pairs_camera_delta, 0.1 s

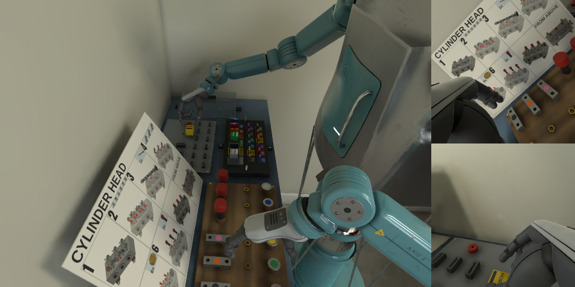R -99 -84 1008, -4 99 -9, -100 -3 6, 23, tips 15 21 124, 15 73 125, 6 44 74. L 91 212 525, 3 77 64, 100 3 -8, 96, tips 15 12 123, 21 -106 124, 4 -106 125. Base. Camera 647, 0 -77 -64

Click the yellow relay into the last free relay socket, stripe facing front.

R: position x=+0 y=-3 z=-3 rotation rx=+2.5 ry=+7.2 rz=+1.5 grip=+1 thumb thumb_x=+0 thumb_y=+0 thumb_z=+0 index index_x=+0 index_y=+0 index_z=+0 middle middle_x=+0 middle_y=+0 middle_z=+0 | L: position x=+0 y=+0 z=+0
